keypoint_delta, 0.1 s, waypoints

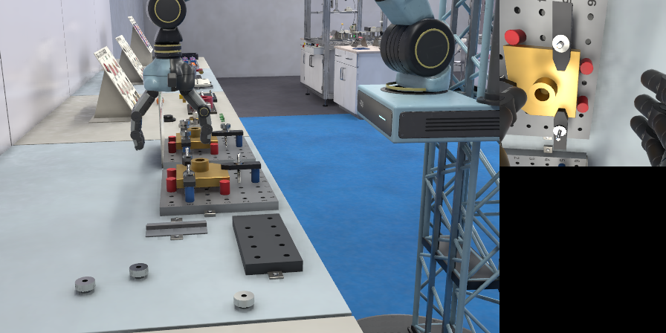R -180 280 1281, 0 100 0, -99 0 -15, 124, tips 0 -76 176, 30 72 178, 0 71 178, -30 72 178. Base. Camera 427, 0 27 96, 100 1 0

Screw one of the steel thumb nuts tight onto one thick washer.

R480499383472501494525500506t500512499i500482500m500482500r500482500 B500500500
